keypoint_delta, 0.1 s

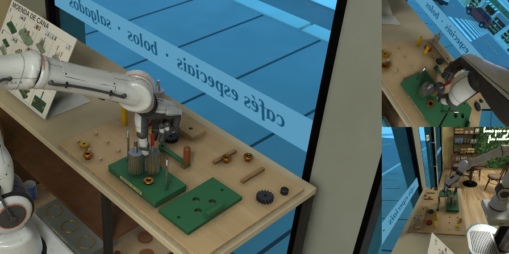R -62 1030 1400, 1 100 1, 41 -1 91, 55, tips 21 28 177, 34 105 178, 9 105 178, -14 57 91, -30 56 80. Base. Camera 1176, 3 57 82, 100 -5 0

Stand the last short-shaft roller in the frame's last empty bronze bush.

R501453509498500494496501505t500499500i500501500m500501500r500500503l500500502 B500500500
